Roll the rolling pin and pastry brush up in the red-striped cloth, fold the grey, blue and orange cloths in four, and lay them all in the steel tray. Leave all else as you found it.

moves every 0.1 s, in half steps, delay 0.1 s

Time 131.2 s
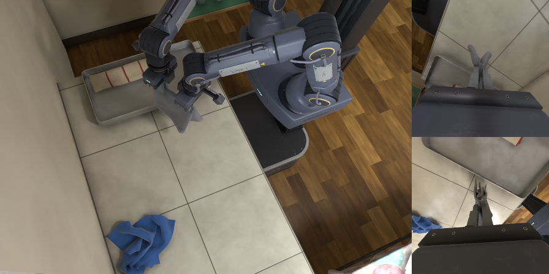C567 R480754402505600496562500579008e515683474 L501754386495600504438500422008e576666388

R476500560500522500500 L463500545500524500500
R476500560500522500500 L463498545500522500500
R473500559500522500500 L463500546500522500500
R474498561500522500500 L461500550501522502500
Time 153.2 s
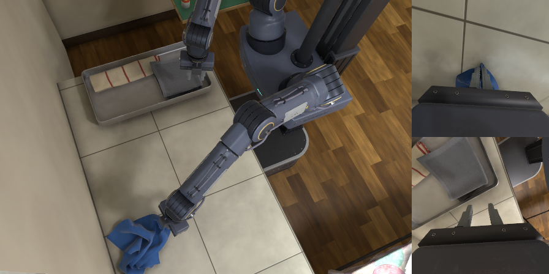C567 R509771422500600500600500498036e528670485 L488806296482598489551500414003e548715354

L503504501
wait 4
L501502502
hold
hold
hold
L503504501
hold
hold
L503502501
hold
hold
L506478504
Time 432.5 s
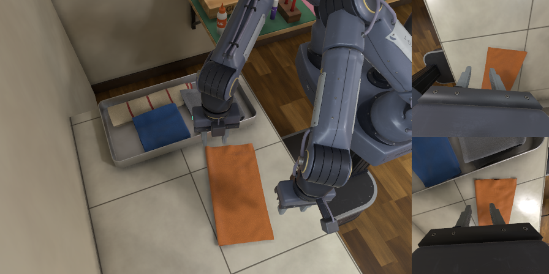C558 R502687363499600496596502527042e538600430 L550687320495600502404496472042e569599390

R485518467500430496500 L500518542507432497500
R494518468498430496500 L494518540505432497500
R504520470496436495500 L485520540505436502500
R513522470496442495500 L477522541504442505500
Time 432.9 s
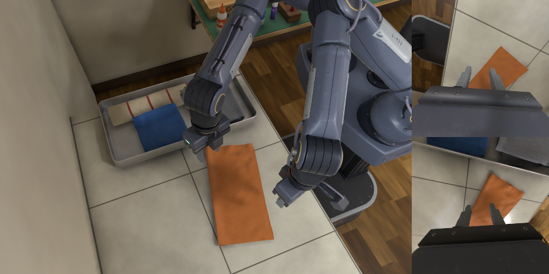C558 R500691356505600496571499571042e533611425 L548691328495600504430499429042e567605398

R517524466497444495500 L471522542505444506500
R520526462497444493500 L467524542503444507500e497534537
R522528461497444493500 L465528543503444507500e498538543
R519528465496446495500 L465530538503446507500e500536538
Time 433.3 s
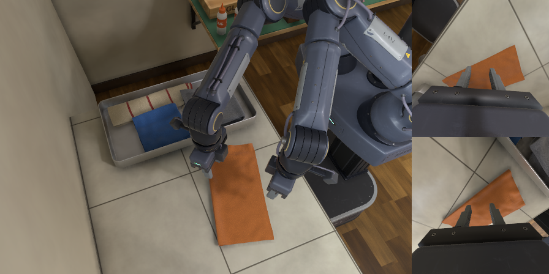C558 R504697348512599498535498594042e533621417 L541697337488599503465499406042e567612407

R519530469496444495500 L469528532503444507500
R516530477497448495500 L474528525503448507500
R514528483497462495500 L482528517503462505500e501510511
R512528488498476496500 L486528513502476504500e500494496
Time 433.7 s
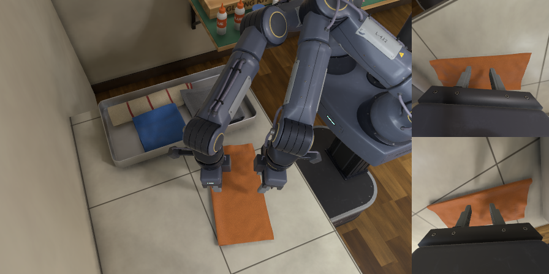C558 R507704342517599501499500600042e535632410 L535704343483599499501500400042e567617412

R513528494499482498500 L491528509501482502500
R513526499499484498500 L494526505501484502500
R509516500 L496514502
R503502501500498500500 L500504500
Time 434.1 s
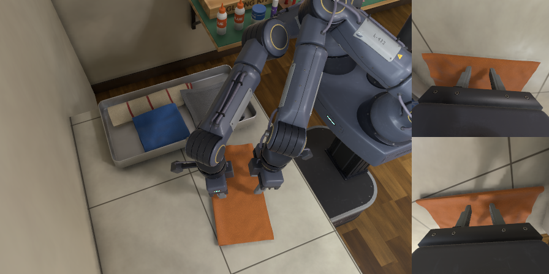C558 R509709341518598502488500599042e536636408 L533709344483598498512500401042e567618412

R503498501
hold
R503502501 L501500502
R502516499 L502514499
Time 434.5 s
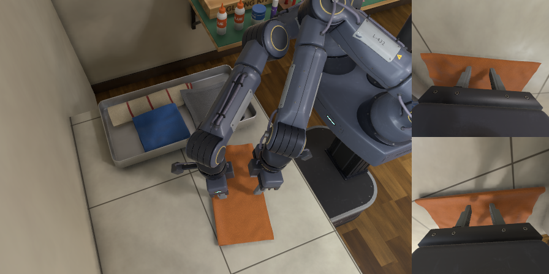C558 R509709341518598502488500599042e536637407 L533709344482598498512500401042e567618412

R503530497 L501526497
R503526497 L501522497
R504512500
R505508502 L500504500
